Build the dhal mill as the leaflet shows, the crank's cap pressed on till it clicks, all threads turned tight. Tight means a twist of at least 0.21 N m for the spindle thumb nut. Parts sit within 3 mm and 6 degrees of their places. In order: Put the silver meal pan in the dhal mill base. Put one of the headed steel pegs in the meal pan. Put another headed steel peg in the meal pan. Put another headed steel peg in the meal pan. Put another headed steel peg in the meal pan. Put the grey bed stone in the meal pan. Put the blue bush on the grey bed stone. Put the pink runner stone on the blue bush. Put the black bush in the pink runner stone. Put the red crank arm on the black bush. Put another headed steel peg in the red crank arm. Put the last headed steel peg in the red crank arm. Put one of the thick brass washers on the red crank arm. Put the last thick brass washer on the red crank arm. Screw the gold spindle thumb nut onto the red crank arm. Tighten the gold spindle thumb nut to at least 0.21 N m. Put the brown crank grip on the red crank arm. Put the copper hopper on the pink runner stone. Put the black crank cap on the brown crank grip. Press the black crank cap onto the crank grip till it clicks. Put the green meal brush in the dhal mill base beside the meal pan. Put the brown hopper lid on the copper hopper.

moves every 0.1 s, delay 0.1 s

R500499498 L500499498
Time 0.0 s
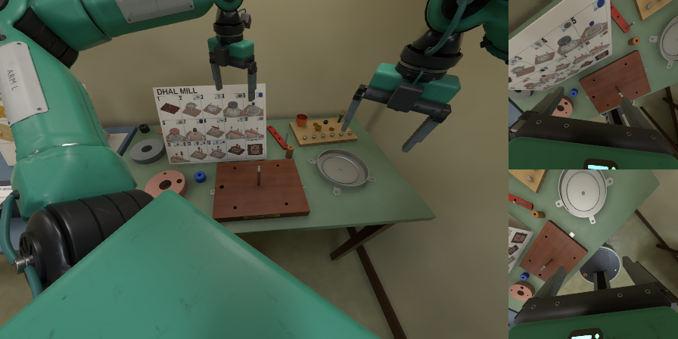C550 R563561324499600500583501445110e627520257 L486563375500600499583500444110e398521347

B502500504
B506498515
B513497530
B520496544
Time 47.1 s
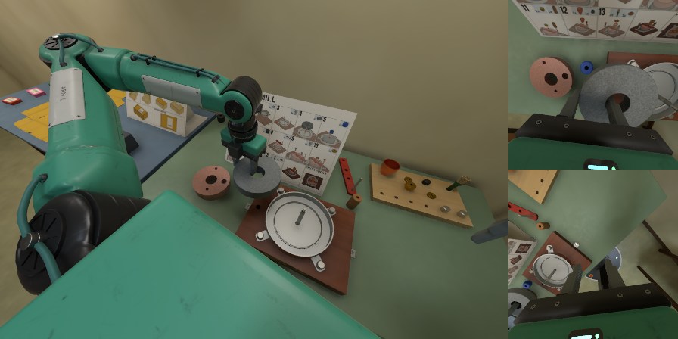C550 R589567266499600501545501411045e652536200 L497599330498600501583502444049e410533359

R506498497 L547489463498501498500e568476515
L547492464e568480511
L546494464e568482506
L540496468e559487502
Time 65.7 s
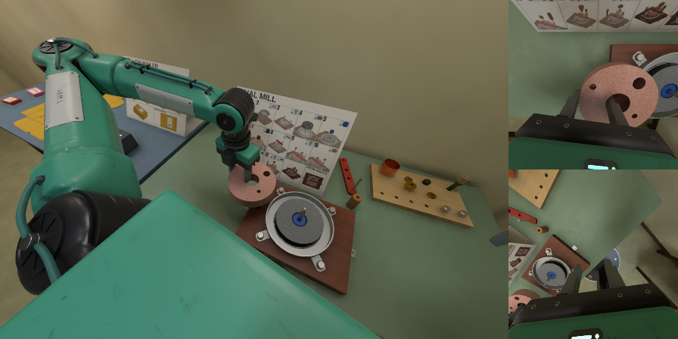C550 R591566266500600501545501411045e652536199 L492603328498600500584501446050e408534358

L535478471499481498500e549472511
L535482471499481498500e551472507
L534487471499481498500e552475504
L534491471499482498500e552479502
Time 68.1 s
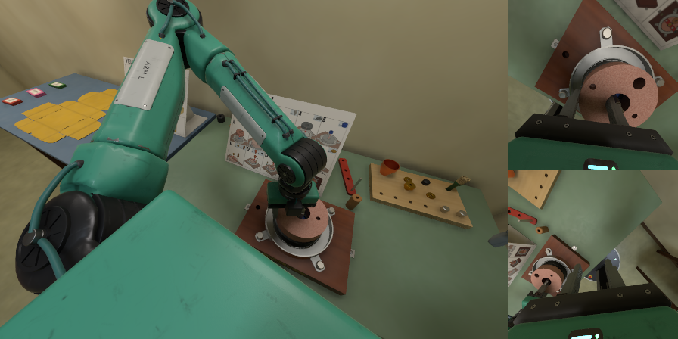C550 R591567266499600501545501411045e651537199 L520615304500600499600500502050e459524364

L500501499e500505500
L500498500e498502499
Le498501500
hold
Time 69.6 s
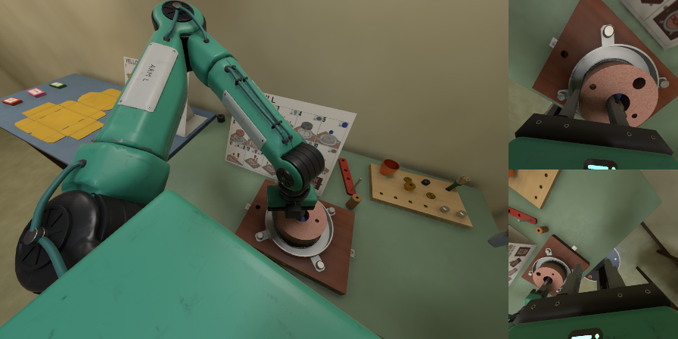C550 R591567266500600501545501411045e651537199 L520618304500600499600500502056e461526365

hold
R500502504500504500500 L499496500
R499505513500510501500 L498490500
R498510526499518502500 L497482500
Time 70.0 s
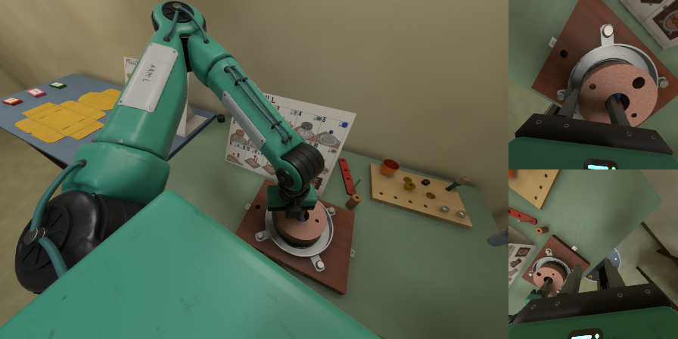C550 R591567267499600501543501410045e651537200 L520617304501600499600499502054e460526365

R498516539499526503500 L495475499
R499520546500531504500 L492469502500501501500
R499522548500533504500e497503531 L487464508
R499523547501533503500 L478470518501502500500e452491495
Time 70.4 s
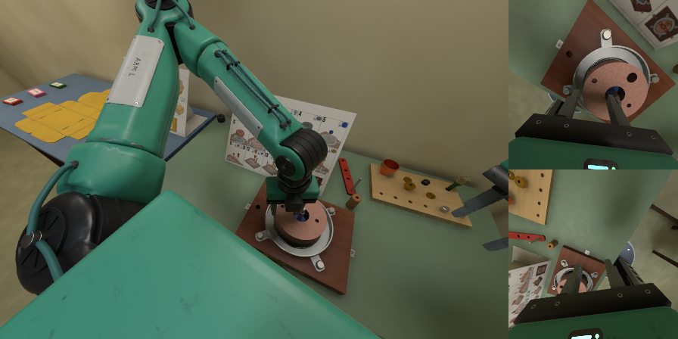C550 R591573281495600500511501401045e651538211 L519608304500600499600500502054e454521363

R498524548501532503500 L467484529502503500500e439503497
R498526548502532503500 L459496538503504500500e430516497
R499528548502532503500 L458501542503504500500e428523493
R500528546503531503500 L460501543503504501500e431525489
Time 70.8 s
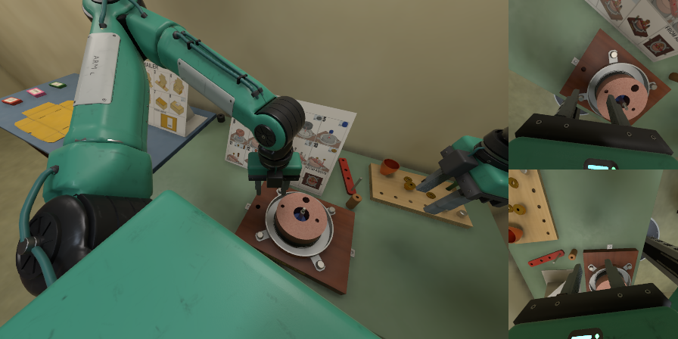C550 R591585303490599504460500408045e649540227 L505600317501600501600499497054e423523360

R500528545503531503500 L462500543503504501500e436527484
R501528545503531503500 L463500544503504501500e440529481
R501528546504531502500 L464501545503503501500e446529479
R501528546504531502500 L465501547503503500500e453526476
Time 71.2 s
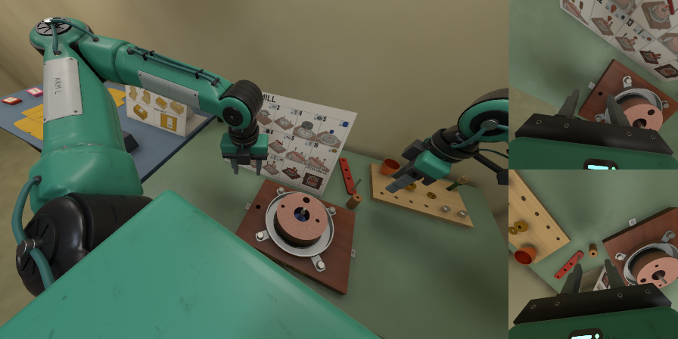C550 R591597323489599512424500435045e646544239 L490600335501600504600499491054e397535352

R502529546504531502500 L467501548503504500500e460526477
R502529544504530501500 L469500548503504501500
R502532542504528501500 L471500549503504501500
R502536539504526501500 L473500550503504500500
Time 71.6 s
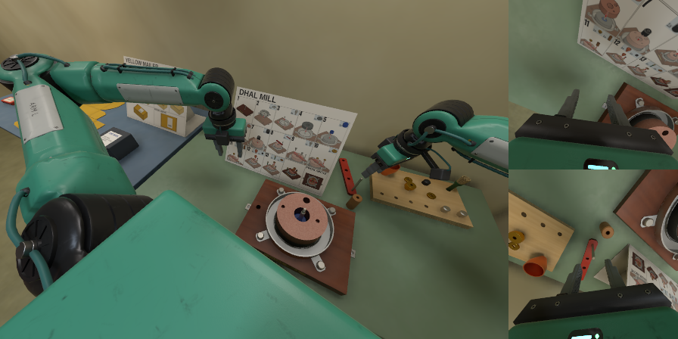C550 R592608339493598519405500468045e642548248 L479601352502600507599499486054e385544345

R503539536504524500500 L475500551504504500500
R502536530504521500500 L477500551504504500500
R502530524503517500500 L479500552503504500500
R502519515502512499500 L481501553503504500500
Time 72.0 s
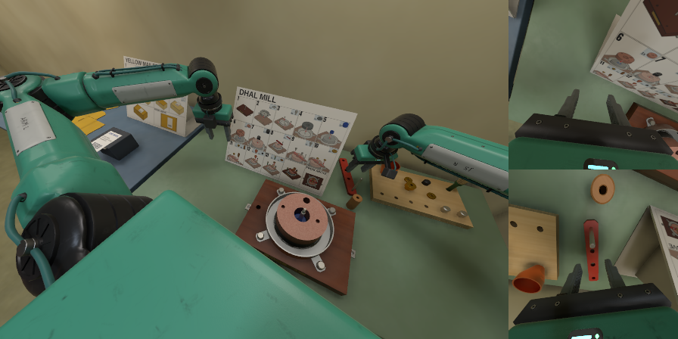C550 R593625356500597524400499505045e634558261 L468602376504599511598499479054e378551339

R501508507 L483501553504504500500
R500501501501501500500 L484505553504504500500e508493507
L487510553503504500500
L489514553503504500500
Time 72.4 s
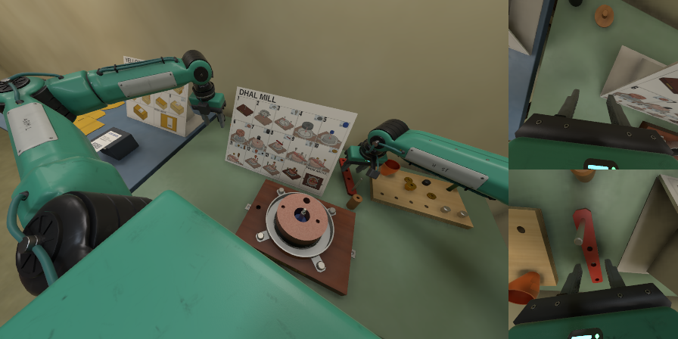C550 R593629359502597525401499512045e633559263 L460604398505599514596499473054e380549341

L491518552503504500500
L493518552503503500500
R500499498 L495518552504503499500
L497518553504504499500
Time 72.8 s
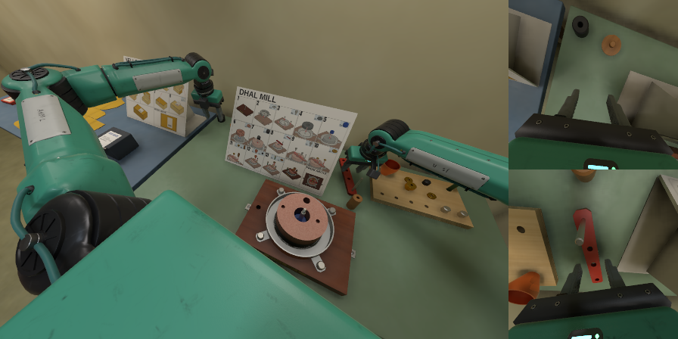C550 R593629359502597525401499512045e633559263 L457610417506598516595499468054e385548345

L497518553503504499500e534494524
L500517553503504499500e539497526
L501517553503504500500
L503516548503504500500
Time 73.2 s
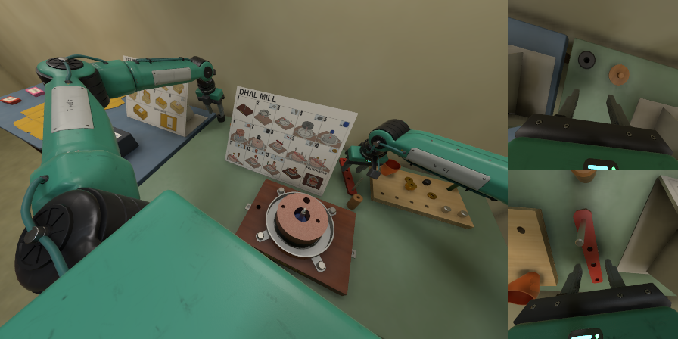C550 R593629359502597525401499512045e633559262 L455618440509598519593499463054e397546354

L504513539503503499500
L503508526
L503503512
hold
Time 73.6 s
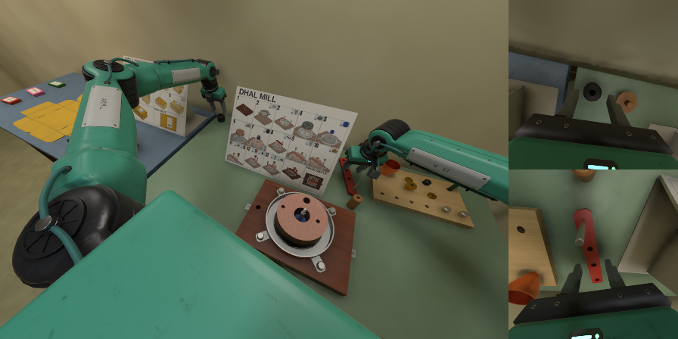C550 R593629359502597525401499512045e633559262 L455624457511597521591499459054e411551362

hold
hold
hold
hold
L501498498
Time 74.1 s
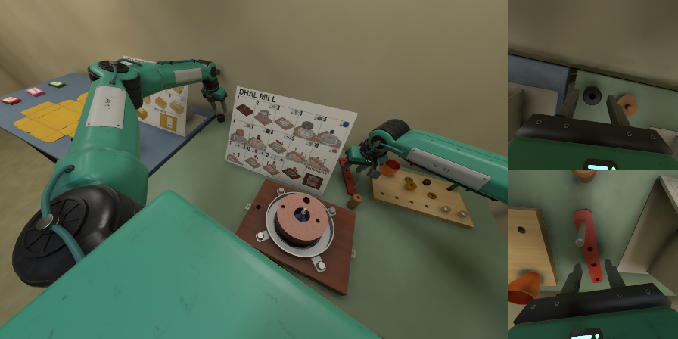C550 R593629359502597525401499512045e633559262 L456625458511597522591499459054e412551362

hold
hold
hold
L500506498500500500503
L499513497
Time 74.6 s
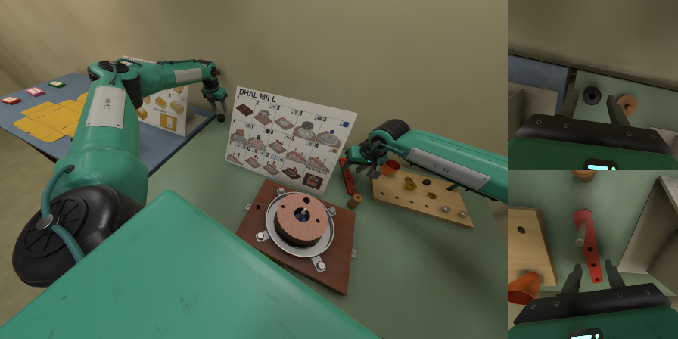C550 R593629359502597525401499512045e633559262 L456625457511597522591499459054e412551362

L499517497
L500515498
L501508499
hold
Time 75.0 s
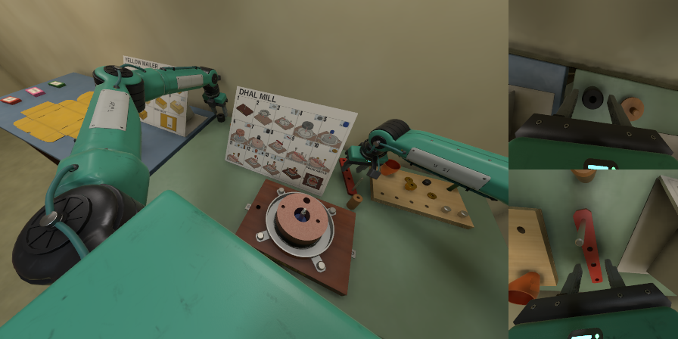C550 R593629359502597525401499512045e633559262 L456632457511597522591499459057e412553362

L500498498
hold
hold
hold
L500499498500500500460
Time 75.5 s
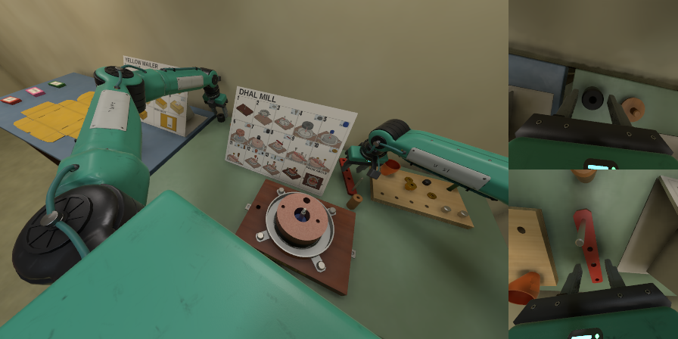C550 R593629359502597525401499512045e633559262 L456632457511597522591499459057e412554362

L500498498500500500460
L500498498500500500460
L500498499501500500490
L500492497501500500490e502495501
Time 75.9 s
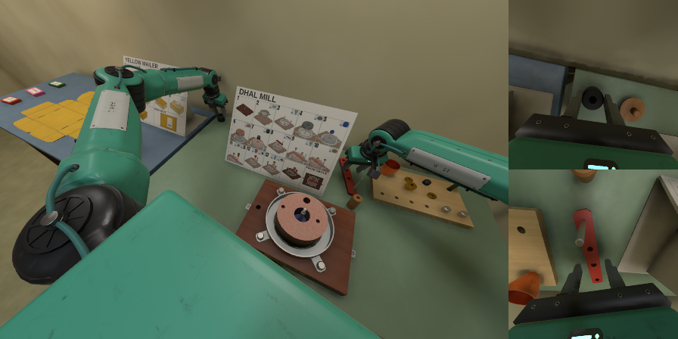C550 R593629359502597525401499512045e633559262 L456632457511597522591499459041e412554362

L501481494500500500490
L502472483
L503471466
L503472454
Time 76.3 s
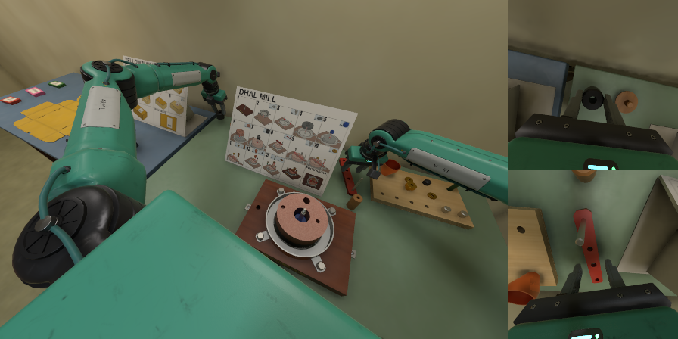C550 R593629359502597525401499512045e633559262 L456623450511597522591499459041e404549358

L504471449
L505471449e469493479
L507471449
L509472450
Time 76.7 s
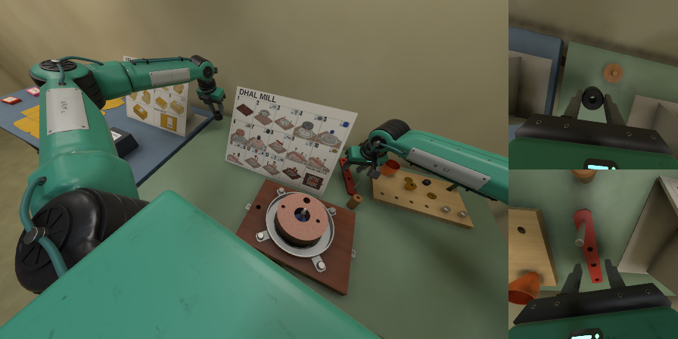C550 R593629359502597525401499512045e633559262 L458612430511597522591499459041e390546349

L510472450
L511472451
L512471450
L514473450
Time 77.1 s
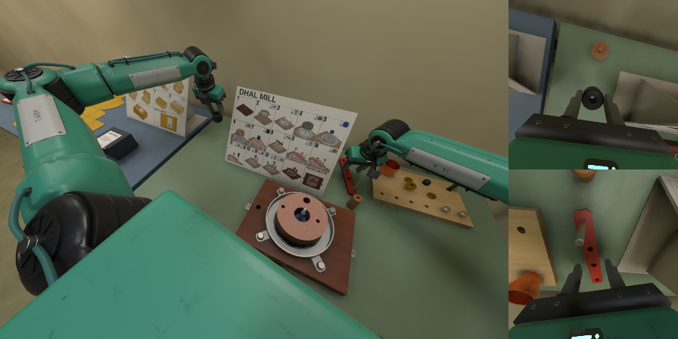C550 R593629359502597525401499512045e633559263 L463601410511597522591499459041e381548342

L515477449
L517484448
L520492446500500501500e498497498
L522496447e501493501
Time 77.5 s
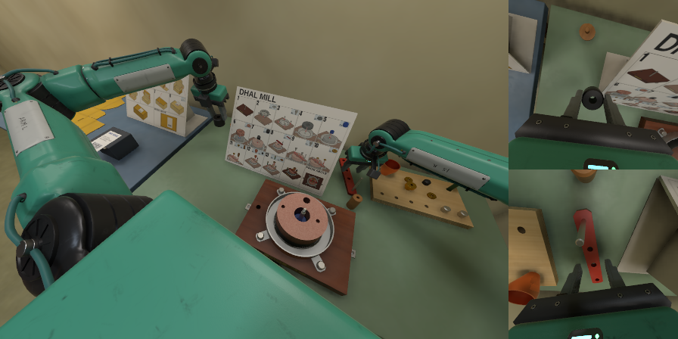C550 R593629359502597525401499512045e633559263 L468594392511597522591499459041e378549339

L524497447
L526498447
L528498448
L529499449
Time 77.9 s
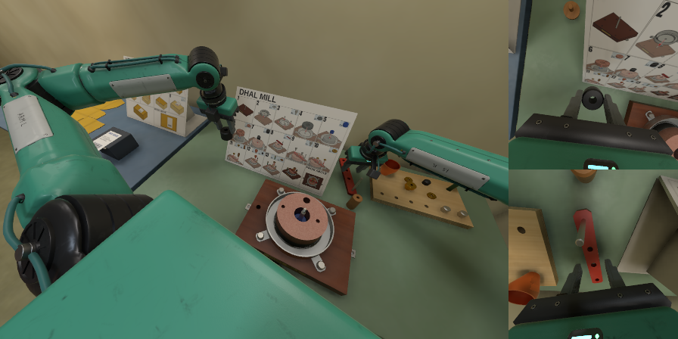C550 R593629359502597525401499512045e633559263 L479594368509597523591501459041e382545342

L531499450499500499500e527477518
L532499451e533470519
L534498452e541468522
L536498452e549469524
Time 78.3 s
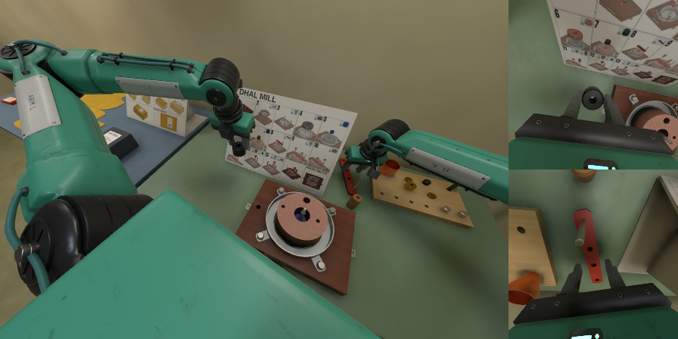C550 R593629359502597525401499512045e633559263 L490594350510597522592500460041e390537347

L537498453e556468523
L538498454e563468520
L540499455e570467516
L541499455e574470511
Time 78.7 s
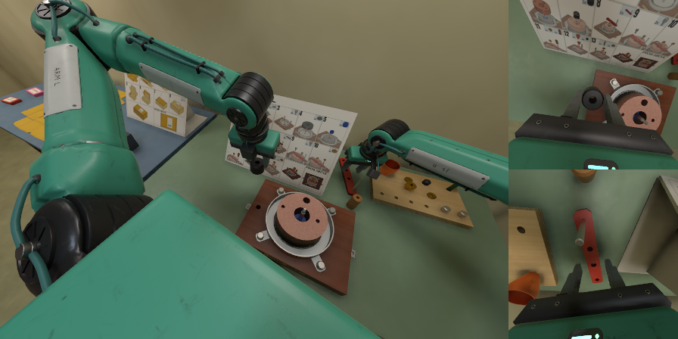C550 R593629359502597525401499512045e633559263 L504593332509597522592501460041e412524356

L542498457e576473506
L543498458499501499500e575479501
L544499459e575482495
L541500463e567487491
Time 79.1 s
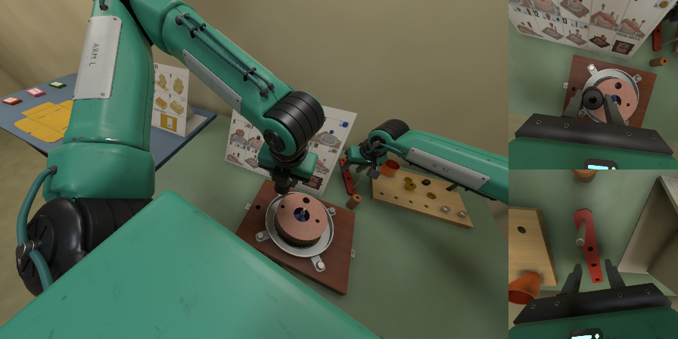C550 R593629359502597525401499512045e632559263 L520593315509597522592501460041e443512359

L535500470
L523499480
L510499490
hold
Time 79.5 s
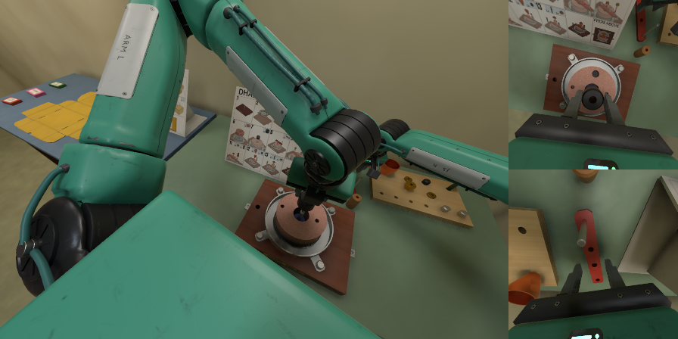C550 R592629359502597526401499512045e632559263 L532593305509597522591501460041e465507355

hold
hold
hold
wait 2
L499500500
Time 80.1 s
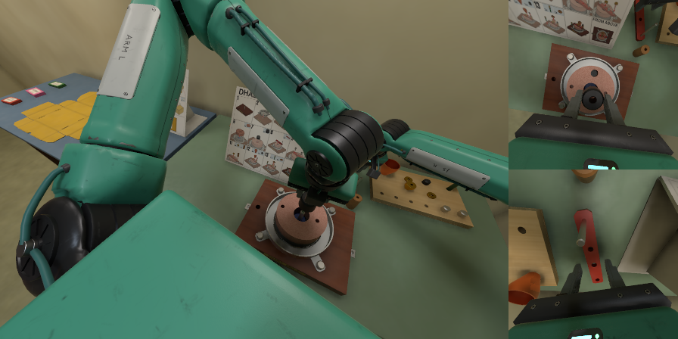C550 R593629359502597526401499512045e632559263 L532593305510597522591500460041e466507355

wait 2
L500499499
R499500499 L500500499
R500508499 L500505498
R500516499 L499510498
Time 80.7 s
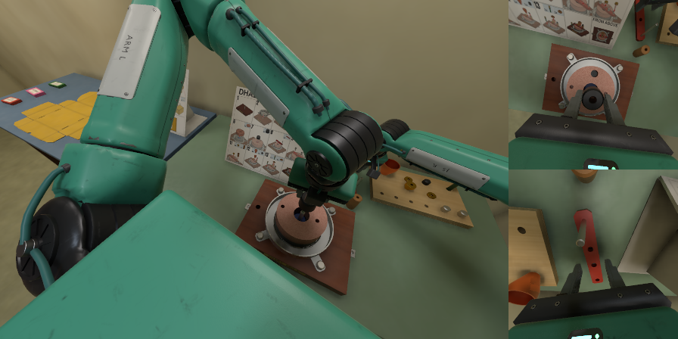C550 R593630359502597526401499512045e632559263 L533594305510597522591500460041e467508355

R500520499 L499512499
R499517499 L499512499
R499510499 L500513499
L500516499
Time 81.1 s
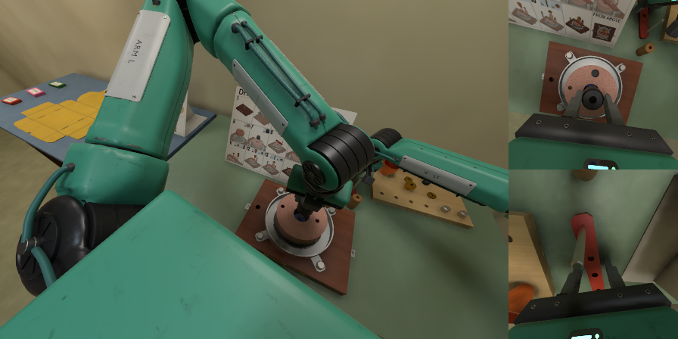C550 R592637359502597525401499512045e632563263 L532599305509597522591500459041e469510356

R500499500 L500518499
L499519499
L499519499e510510502
L499518499
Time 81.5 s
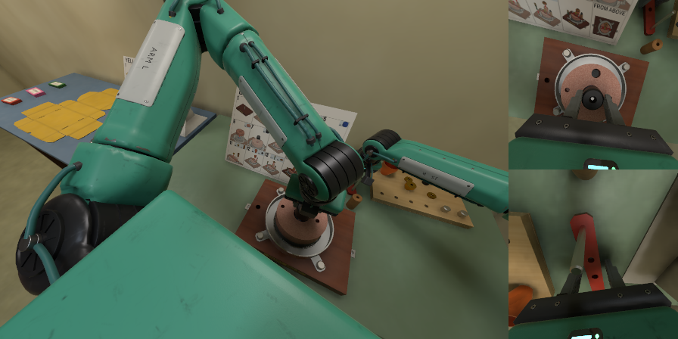C550 R593637359502597525401499512045e632563263 L532607305509597522591500460041e473514357

L500515499
L500517499
hold
L500505498
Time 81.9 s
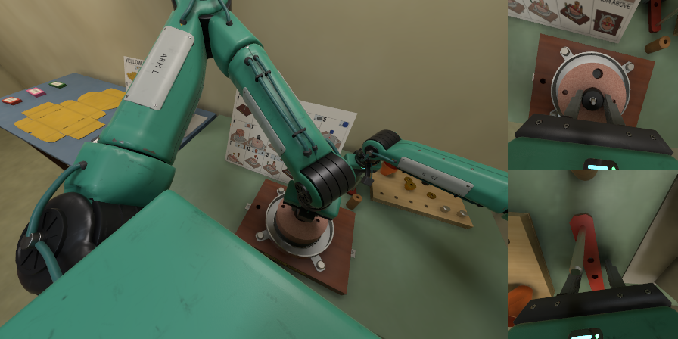C550 R593637359502597525401499512045e632563263 L532613305509597522591500460041e476518358

L500499498500500500500
hold
hold
hold
R500499499500500500460 L500499498500500500513
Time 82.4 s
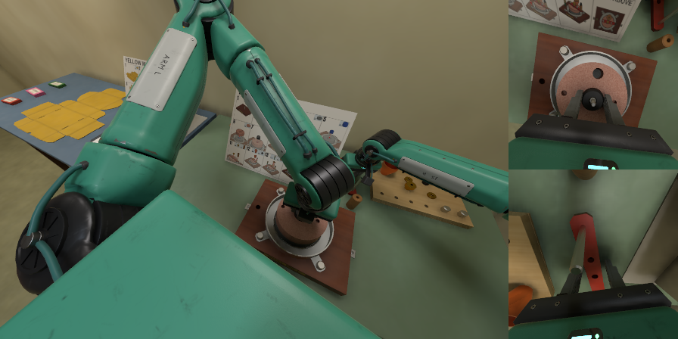C550 R593637359502597525401499512045e632563263 L532613305509597522591501460041e476518358

R500499499500500500460
R499499499500500500464
R499499499
R500493498 L499492500
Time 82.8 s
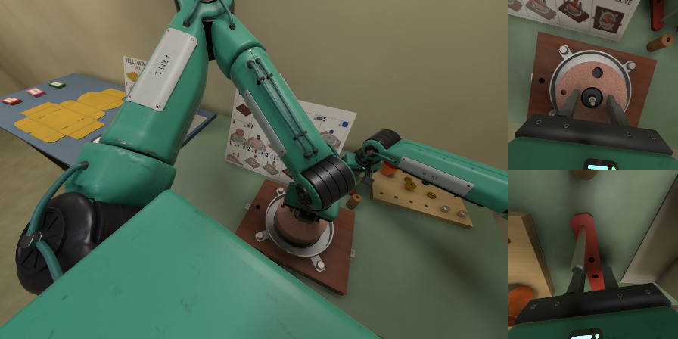C550 R593637359502597525401499512030e632563264 L532613305509597522591501460054e477518358

R502482496 L498481501
R508472487501495500500 L491470505
R515469472501487500500 L480464512499500500500
R516469460500482500500 L469464519498500501500e435489505
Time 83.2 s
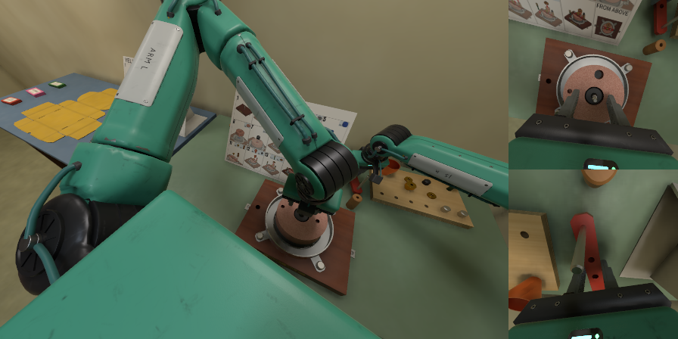C550 R595630355501597526400499507030e634560261 L530604306509597522591501460054e471514357

R507470454499481500500 L462470524497500502500e426497504
R494470453499480500500e519484463 L457475527497500502500e421505502
R481472454499480500500e514485470 L455477528497500502500e421513498
R469473458500480500500e508487479 L456477528497500502500e423517494
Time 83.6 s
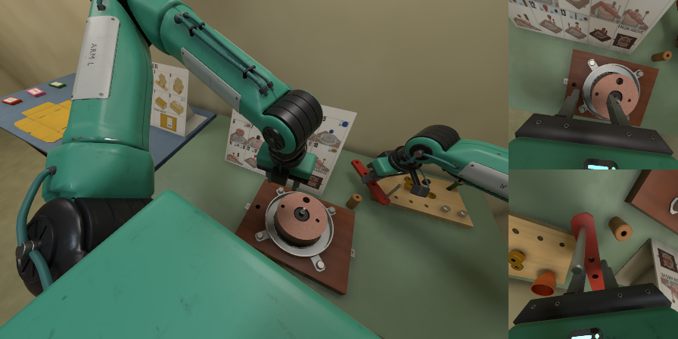C550 R595616335494596525403500476030e645552241 L513591318507598517591500459054e433513358

R462476462500479500500e504490488 L456477528497500502500e426521489
R458478467499479500500e501490497 L456478528497500502500e432524484
R455480470499480500500e499491502 L456478528497499502500
R452481472500480500500e495491509 L456479528497499502500
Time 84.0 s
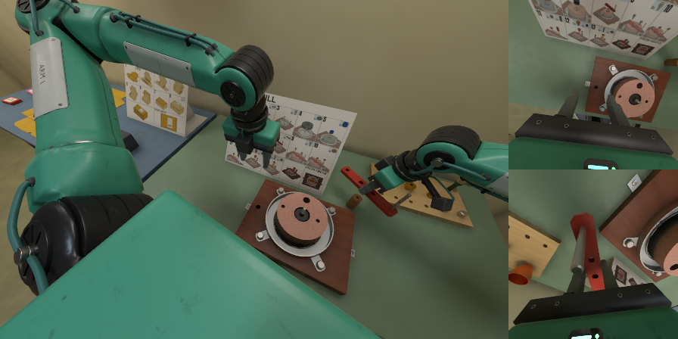C550 R581609322488597523412500452030e647549237 L497583328506599512591499459054e410520354

R451483474500480500500e493492514 L455480528497500502500
R451485476499480500500e491493519 L455481528497500503500
R451487477499480501500e488492522 L455482528497500503500
R450489478500480501500 L455483529497499503500
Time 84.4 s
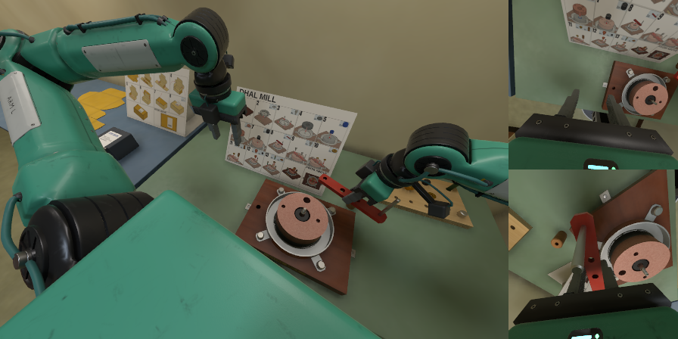C550 R562602312482597518429501429030e644545242 L480575340504600507591499459054e388534345

R450491479500480500500 L454485529497499502500
R455493482500482500500 L454487529497500502500
R463495485500485500500 L454489529497500503500
R475497489500489501500 L460491525
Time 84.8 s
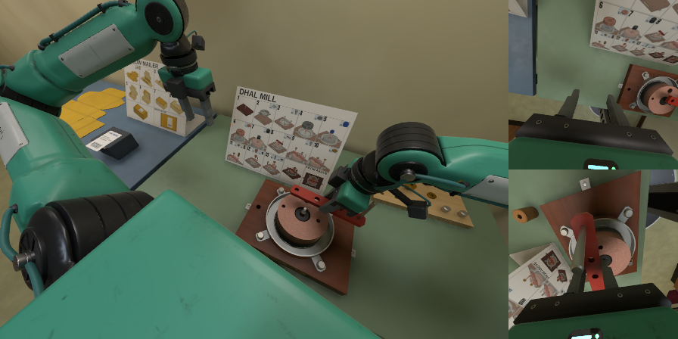C550 R541599304478597512453501412030e637542256 L459569354502600501591498459054e374549334

R489498494 L473494517499499502500
R498499497 L481495511499500502500
L487496508
L492498505500500501500
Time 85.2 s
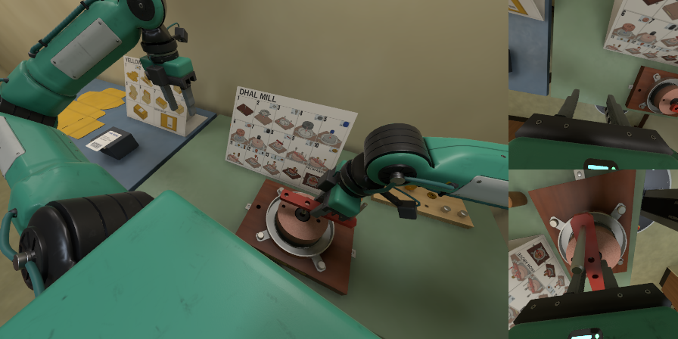C550 R538599302477597511457500410030e635542258 L450567360501600499591499458054e371553332

hold
hold
hold
hold
